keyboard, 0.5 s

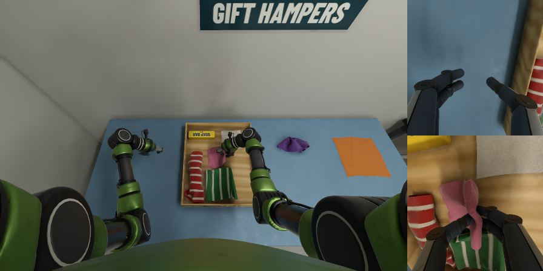R 117 923 399, -20 98 0, 98 20 0, 0, tips 0 -8 143, 12 8 145, -12 9 145. L -272 837 374, 0 98 18, 100 -1 2, 39, tips 0 29 146, 12 -27 147, -12 -27 147. Base. Head 0 60. Camera 989, 0 87 49, 100 0 0

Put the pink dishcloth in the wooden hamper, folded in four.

-
